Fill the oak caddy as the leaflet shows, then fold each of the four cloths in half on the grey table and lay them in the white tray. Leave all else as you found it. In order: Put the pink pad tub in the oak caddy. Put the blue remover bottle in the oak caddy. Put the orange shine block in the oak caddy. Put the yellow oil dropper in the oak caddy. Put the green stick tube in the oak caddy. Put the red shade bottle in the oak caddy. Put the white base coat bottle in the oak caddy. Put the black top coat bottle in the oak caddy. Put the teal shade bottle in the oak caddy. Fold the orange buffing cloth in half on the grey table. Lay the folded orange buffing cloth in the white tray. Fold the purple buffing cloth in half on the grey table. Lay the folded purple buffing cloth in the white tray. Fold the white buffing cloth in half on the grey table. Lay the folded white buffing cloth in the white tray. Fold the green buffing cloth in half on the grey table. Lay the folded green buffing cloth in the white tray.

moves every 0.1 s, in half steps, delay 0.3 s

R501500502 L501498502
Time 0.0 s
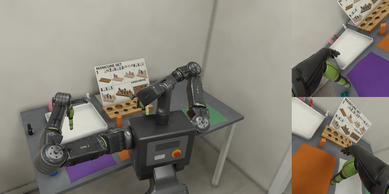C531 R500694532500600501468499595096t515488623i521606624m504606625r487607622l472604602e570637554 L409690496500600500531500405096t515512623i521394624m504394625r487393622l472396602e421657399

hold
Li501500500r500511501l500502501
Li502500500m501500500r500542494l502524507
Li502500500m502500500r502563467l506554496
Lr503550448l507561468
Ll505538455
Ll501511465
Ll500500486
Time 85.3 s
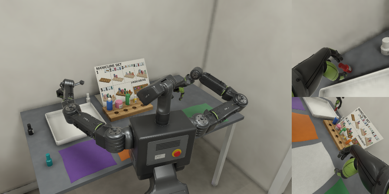C531 R557695580500600500410500544038t515520624i524573625m506573625r490541565l479539559e640675536 L369725601495600507562509422042t515482624i524425625m507425626r490460566l479461560e409684505

Lt500496500i500505500m500506500
Lt500496500i500505500m500506500
Lt500496500i500505500m500506500
Lt500496500i500505500m500506500
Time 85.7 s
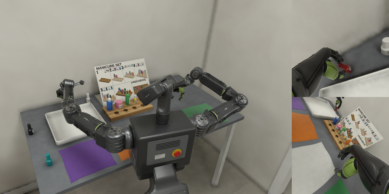C531 R557695580500600500410500544038t515520624i524573625m506573625r490541565l479539559e640675536 L369725601495600507562509422028t515476624i524432625m507433626r490460566l479461560e409684505

Lt500495500i500505500m500506500
Lt500495500i500505500m500506500
Lt499500500i500505500m500501499
Li500505500
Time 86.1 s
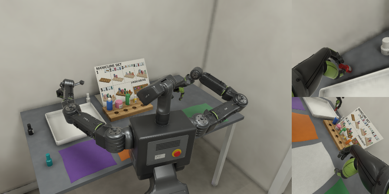C531 R557695580500600500410500544038t515520624i524573625m506573625r490541565l479539559e640675536 L369724601495600507562509422017t515471624i524438625m507440626r490460566l479461560e409684505

Li500506500
Lt500494499i499501499m499503499
Lt501489497i499502498m499505498r500500498l500500498
Lt502486496i498503498m499506498r500500497
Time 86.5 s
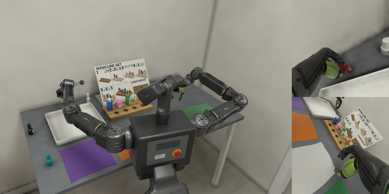C531 R557695580500600500410500544038t515520624i524573625m506573625r490541565l479539559e640675536 L369724601495600507562509422014t515472625i524444626m507441625r490460566l479461560e409684505

Lt501488497i499505498m500506498r500500497l500500497
Lr500500497
Li499506498m500507497r500500497l501500498
Lr500500497l501499498
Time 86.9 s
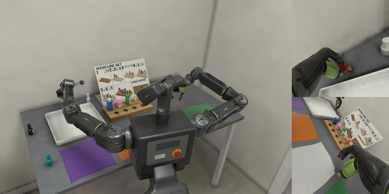C531 R557695580500600500410500544038t515520624i524573625m506573625r490541565l479539559e640675536 L369725601495600507562509422011t515469624i524443625m506442626r490460564l479461558e409684505

Lt500488497r500500497l501499498
L501486497l500500498
L501466497r500499497l500500498
L502440496500502500500t501487496i498506498l500500498
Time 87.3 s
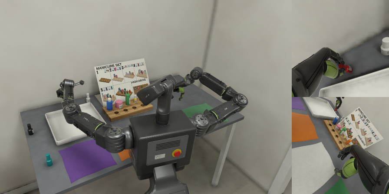C531 R557695580500600500410500544038t515520624i524573625m506573625r490541565l479539559e640675536 L369725601495600507562509422011t515469624i524444625m506442626r490460561l479460555e409684505

L510420494500504500500l500499498
L528424484500510500500m500507497r500499499
L553448467500520500500m500508497l500499499
L569474456500528500500t500486496i499507498r499499499l500499499e455500429
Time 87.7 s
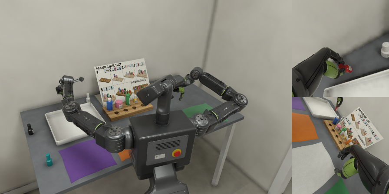C531 R556695580500600500410500544038t515520624i524573625m506573625r490541565l479539559e640675536 L369716600495600507562509422011t515469624i524444625m506442626r490459558l479460552e410681505

L578490451499532498500i499508497m499508496r499499499
L580496451499534498500
L581496453499534498500i498507497r500499499
L583498452499532498500
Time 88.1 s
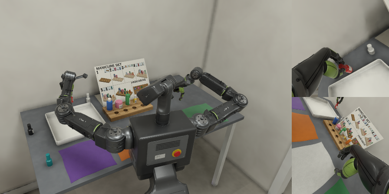C531 R557695579500600500410500544038t515520624i524573625m506573625r490541565l479539559e640675536 L381706594495600508548509413011t515469624i524444626m507442626r490458556l478458551e403678496

L583498452499532498500
L582498455499534498500
L581498460499534498500
L579498473500534500500e495498484
